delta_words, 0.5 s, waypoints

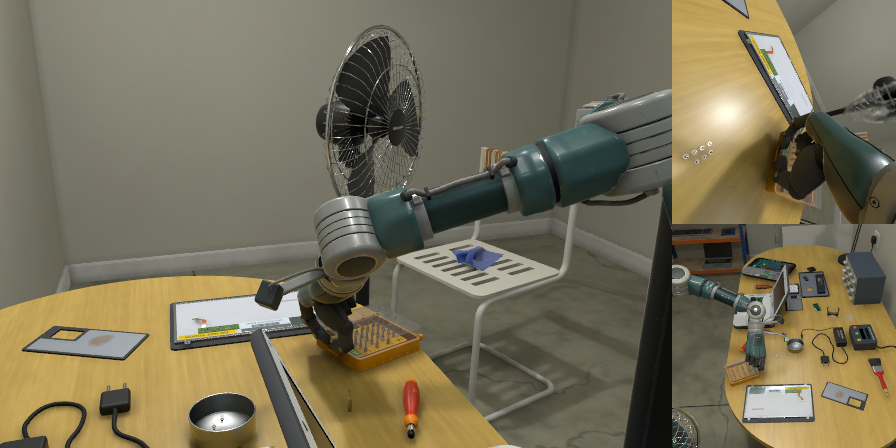R 0 393 734, 26 95 15, -50 0 86, 4, tips 18 33 107, 22 58 108, 7 45 62, -10 43 56, -22 41 51. Camera 413, 0 29 96, 100 0 0

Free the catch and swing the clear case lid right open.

R right 1 up 8 tipaway 0 close 4t502513493i500489493m500499501r500500500l500500500
